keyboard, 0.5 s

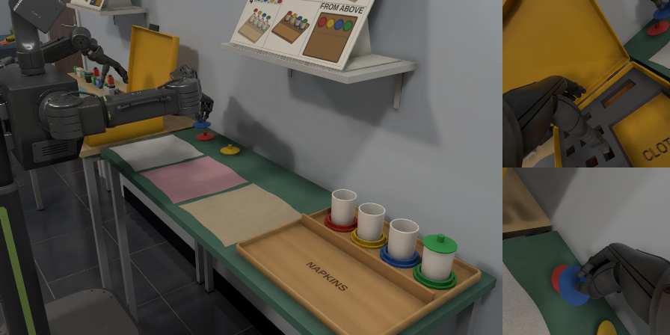R -185 556 1682, 0 100 1, 58 -1 82, 6, tips 13 28 105, 20 45 106, 5 48 105, -8 36 47, -18 35 43. L -536 463 1844, 0 100 0, -81 0 -58, 81, tips 13 10 103, 18 -89 104, 3 -90 105, -11 -90 102, -24 -88 86. Base. Camera 645, 0 41 91, 100 0 0

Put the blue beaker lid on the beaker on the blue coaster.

R> d43 r19 s74 e8 x6
